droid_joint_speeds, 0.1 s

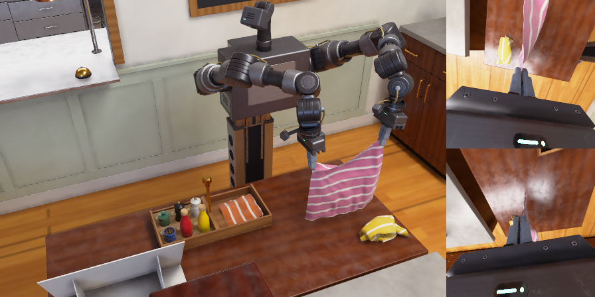R joints 122 0 -123 60 -70 43 61, 639 -78 326, 7 9 -99, -100 1 -7, 2. L joints 123 17 -119 66 -72 42 50, 640 190 347, 7 -22 -97, -100 1 -7, 2. Torso joints 767. Base. Camera 1726 -731 1272, -78 25 -57, 33 94 -4

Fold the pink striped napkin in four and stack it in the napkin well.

[-0.14, -0.06, -0.14, -0.25, 0.08, 0.09, -0.13, 0.96, -0.16, -0.13, -0.15, -0.34, 0.07, 0.12, -0.18, 0.96, 0.000, 0.000, 0.000, 0.00]
